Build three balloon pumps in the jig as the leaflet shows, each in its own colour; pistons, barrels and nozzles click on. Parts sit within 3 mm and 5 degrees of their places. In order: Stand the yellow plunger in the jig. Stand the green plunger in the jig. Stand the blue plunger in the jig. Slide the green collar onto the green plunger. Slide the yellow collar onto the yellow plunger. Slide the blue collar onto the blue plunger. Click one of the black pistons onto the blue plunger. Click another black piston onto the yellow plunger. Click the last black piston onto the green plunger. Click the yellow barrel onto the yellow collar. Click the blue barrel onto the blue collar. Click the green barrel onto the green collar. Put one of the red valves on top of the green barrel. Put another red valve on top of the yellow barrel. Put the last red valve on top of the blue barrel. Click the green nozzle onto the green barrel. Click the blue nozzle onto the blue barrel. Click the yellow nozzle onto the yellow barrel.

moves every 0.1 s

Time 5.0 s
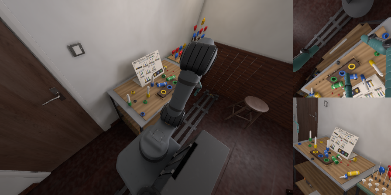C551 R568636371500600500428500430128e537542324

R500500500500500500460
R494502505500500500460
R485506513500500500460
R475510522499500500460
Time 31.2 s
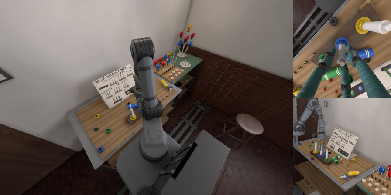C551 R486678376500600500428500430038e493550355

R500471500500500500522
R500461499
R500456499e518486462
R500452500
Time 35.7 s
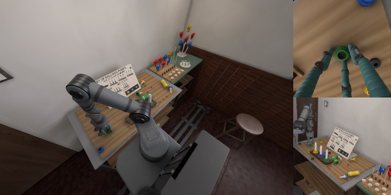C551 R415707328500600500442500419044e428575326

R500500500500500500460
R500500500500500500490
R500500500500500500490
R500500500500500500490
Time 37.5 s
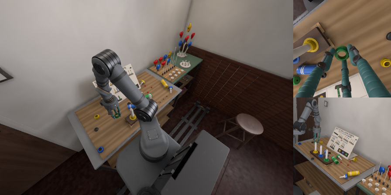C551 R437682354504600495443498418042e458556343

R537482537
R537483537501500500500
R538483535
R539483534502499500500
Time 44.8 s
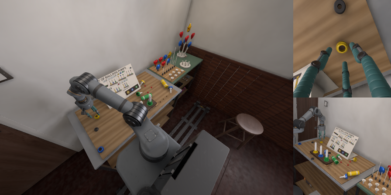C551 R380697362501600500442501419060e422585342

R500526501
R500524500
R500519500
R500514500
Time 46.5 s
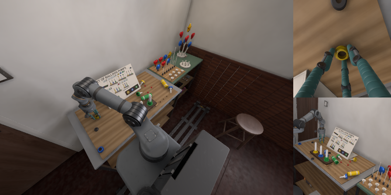C551 R380707362500600500442501419042e419593343

hold
R500487500
R503473500
R514464500499500500500
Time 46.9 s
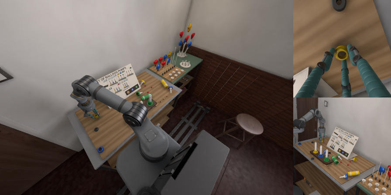C551 R380701362500600501442501419042e421588343

R526464500498499499500
R537467500
R544472500497500498500e535468505
R548475499
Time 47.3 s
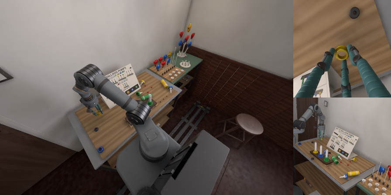C551 R395687362500600499443499418042e434572344

R549477499498499498500
R549477498
R549478498
R549478498499500499500
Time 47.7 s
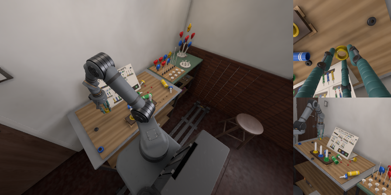C551 R416676361501600498443499418042e451559343

R550479498
R550479497
R549479496500501499500
R549479496501501500500
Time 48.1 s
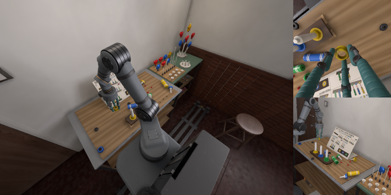C551 R437667360500600498443498418042e470549339

R550480496
R550482496501500499500
R548485496501501499500
R540490497501501499500
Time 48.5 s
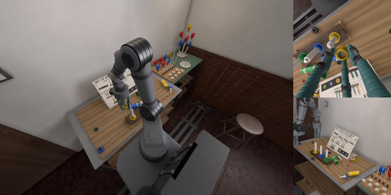C551 R458659358499600500442500418042e491542332

R529494498501500499500e528497493
R515498499
R505500500
hold
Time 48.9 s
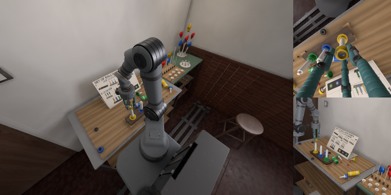C551 R466657357500600501442501418042e498542330

hold
R500512500
R501523500e489507515
R500524500e490509515
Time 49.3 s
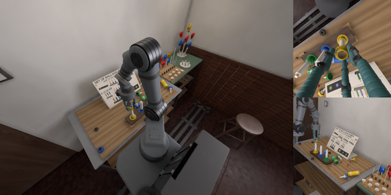C551 R466663358501600501442501418042e496543333

R500519499e492508511
R500519499e492509510
R499522500e490511511
R499530501e484519515
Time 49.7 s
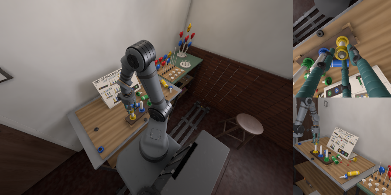C551 R466672357501600501442501418042e491547338

R500538501e480522517
R500538500e481524515
R500533500
R500524500
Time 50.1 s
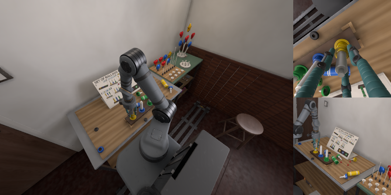C551 R466688357501600501442501418042e482558345

R500517500500500500515
R500508500
R500502500
hold
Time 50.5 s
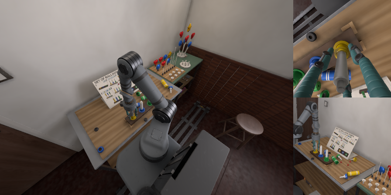C551 R466692357501600501442501418054e479561347

hold
R500500500
hold
hold
R500486500
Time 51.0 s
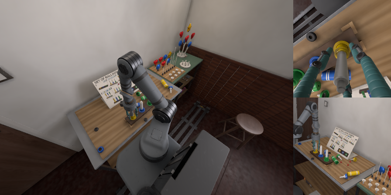C551 R466692357501600501442501418057e479561347

R500471500
R501459499
R501452499500500500503
R499452499499500499500
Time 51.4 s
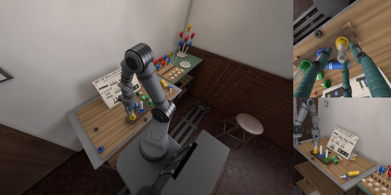C551 R466673357500600501442501418060e490550340

R496457497498500498500
R487469491497500496500
R478482484495501495500
R469497475495501495500
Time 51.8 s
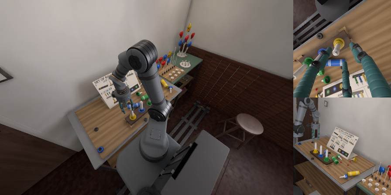C551 R459661352505600496442500419060e493545334

R465508468497500496500
R466515463
R468518462
R470519462501500501500
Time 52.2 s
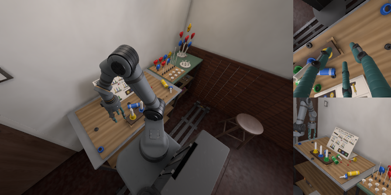C551 R444668337508600495442501419060e477548331

R469520462501500502500
R469520462501500502500e471514482
R470520462501500502500e472516480
R471520462501500503500e468515477
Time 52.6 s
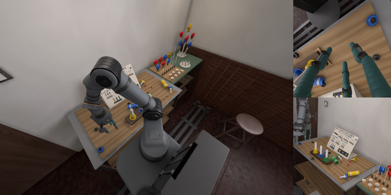C551 R431678320507600497442502419060e462554323

R470521462e467514477
R469521462501500503500e471517476
R470521462501499503500
R472520463501499503500
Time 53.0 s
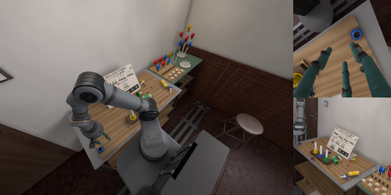C551 R418687303504600499442502418060e448562312

R472519465501500503500
R476516471500500503500
R483512479
R492506489500500502500
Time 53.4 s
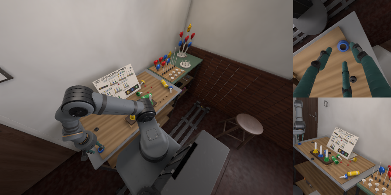C551 R409693292501600500442501418060e439569302

hold
hold
hold
hold
hold
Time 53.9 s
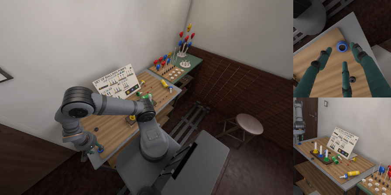C551 R409693292500600500442500418060e439569301

R500511500
R500521500
R500525500
R499524500
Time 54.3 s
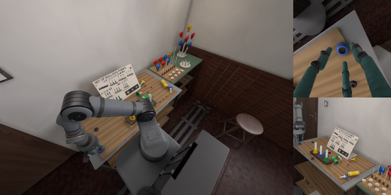C551 R409701292501600500442501419060e436574300

R500519500
R500513500
R500506500
hold
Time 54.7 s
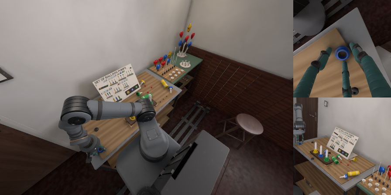C551 R409707292500600500442500418060e433579299

R500500500
hold
R500500500500500500460
R500500500500500500460
R500500500500500500460
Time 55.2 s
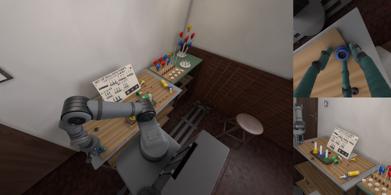C551 R409707292500600500442500418055e433579299

R500500500500500500460
R500500500500500500460
R500500500500500500490
R500500500500500500490
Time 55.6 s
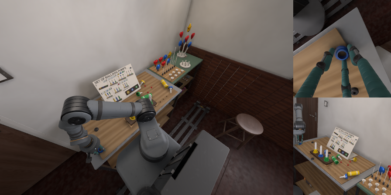C551 R409707292500600500442500418044e433579299

R500500500500500500490
hold
hold
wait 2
R500486501
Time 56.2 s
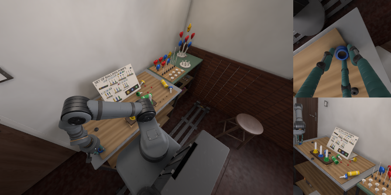C551 R409707292500600500442500418043e433579299

R502472503
R510464511499500499500
R517463522
R523467532499500498500
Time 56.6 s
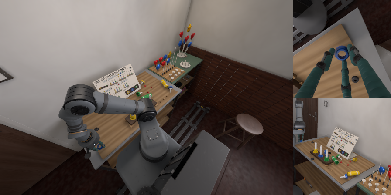C551 R413693297500600499442499418043e441567305

R529473537499500497500
R530476539499500497500
R531476540499500497500
R531477540
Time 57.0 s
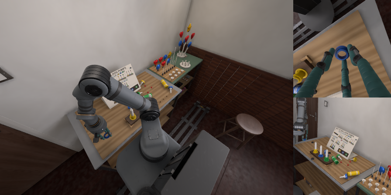C551 R425681313503600497442499418043e455557318

R531477540500500498500
R531477540500500497500
R531478540
R531478540499501498500
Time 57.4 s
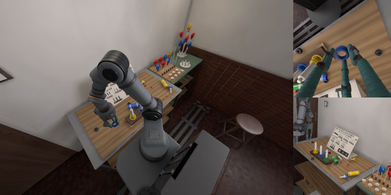C551 R439671330505600496442500418043e471550327

R532478539
R534480539
R535482539
R536484538501500500500
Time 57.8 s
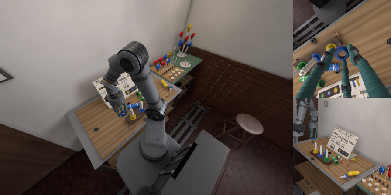C551 R454662347505600495442499419043e487546333

R537487538502500500500
R539491537502500501500
R540494537502500502500
R540497537502500502500
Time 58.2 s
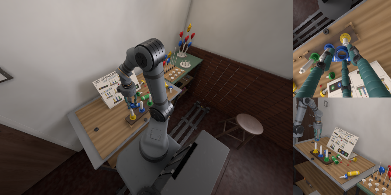C551 R471658363503600497442499419043e501544335

R539499535503500502500e526503507
R532501528e521504506
R524500520502500501500
R511500511
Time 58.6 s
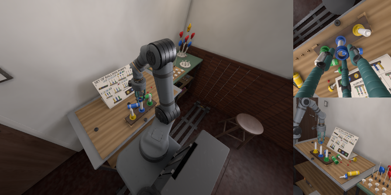C551 R485657376500600499442499419043e510545338

R502500504
hold
hold
R500513499
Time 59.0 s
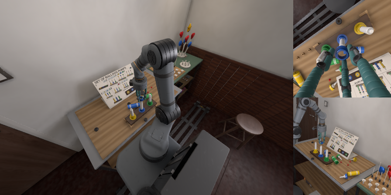C551 R486657377500600500442500419043e511545338

R500525499
R499525500
R500519500
R500518500
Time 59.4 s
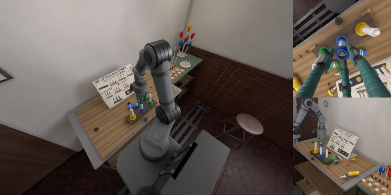C551 R486667376500600500442500419043e507548344

R500522500
R500531500
R500538501
R500538501
